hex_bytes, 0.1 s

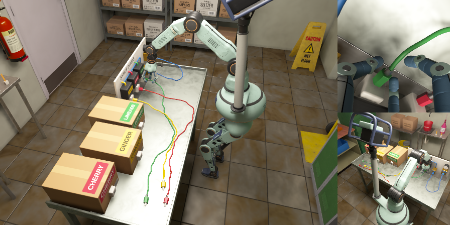R -145 1095 1495, -12 99 -5, -9 -6 -99, 40, tips 0 -28 147, 25 14 147, -23 13 147. Base. Camera 1154, 0 69 72, 100 0 0

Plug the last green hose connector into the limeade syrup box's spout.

800800800800800800BB080080D7FA800800800800800800800800800
